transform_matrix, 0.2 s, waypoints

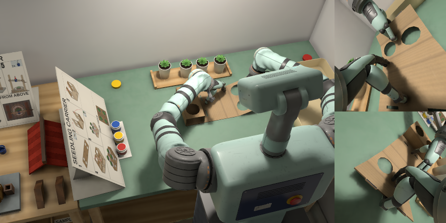R 520 -216 33, -1 -40 -92, 2 92 -40, 24, tips 14 14 91, 13 65 91, 5 36 62. L 554 -64 12, 2 -2 -100, -45 89 -3, 81, tips 13 13 102, 18 -92 103, 4 -93 104. Base. Camera -426 415 1363, 57 -15 -81, -24 -97 1
right matrix: -1.000 0.018 -0.010 0.520 0.020 0.916 -0.400 -0.216 0.002 -0.400 -0.916 0.033; gripper: 0.024; thumb: 0.014 0.014 0.091; index: 0.013 0.065 0.091; middle: 0.005 0.036 0.062
left matrix: -0.894 -0.447 0.015 0.554 -0.447 0.894 -0.021 -0.064 -0.004 -0.026 -1.000 0.012; gripper: 0.081; thumb: 0.013 0.013 0.102; index: 0.018 -0.092 0.103; middle: 0.004 -0.093 0.104
base: 0.000 0.000 0.000

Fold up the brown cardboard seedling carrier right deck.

right matrix: -1.000 0.019 -0.006 0.520 0.020 0.870 -0.493 -0.221 -0.004 -0.493 -0.870 0.017; gripper: 0.023; thumb: 0.013 0.015 0.090; index: 0.013 0.064 0.092
left matrix: -0.893 -0.450 0.001 0.554 -0.450 0.893 -0.002 -0.063 0.000 -0.002 -1.000 0.006; thumb: 0.014 0.013 0.102; middle: 0.002 -0.090 0.105
